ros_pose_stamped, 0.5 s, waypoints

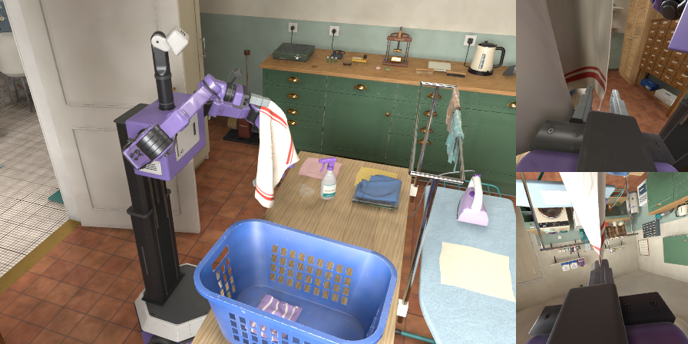R 472 6 1414, 86 40 -31, -42 91 0, 2. L 442 18 1042, -27 -96 -8, -95 27 -14, 33. Base. Camera 967 -1387 2032, -30 79 -53, 94 35 -1
right_pose: {position: {x: 0.4723, y: 0.0062, z: 1.4135}, orientation: {x: -0.173, y: 0.789, z: 0.127, w: 0.575}}
right_gripper: {position: 0.0019}
left_pose: {position: {x: 0.4422, y: 0.0178, z: 1.0424}, orientation: {x: 0.404, y: -0.613, z: 0.447, w: 0.511}}
left_gripper: {position: 0.0332}
base: {forward: 0.0000, left: 0.0000, turn_left: 0.000}

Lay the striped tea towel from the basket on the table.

right_pose: {position: {x: 0.4722, y: 0.0066, z: 1.4137}, orientation: {x: -0.174, y: 0.789, z: 0.128, w: 0.575}}
right_gripper: {position: 0.0000}
left_pose: {position: {x: 0.4423, y: 0.0179, z: 1.0423}, orientation: {x: 0.404, y: -0.613, z: 0.447, w: 0.511}}
left_gripper: {position: 0.0172}
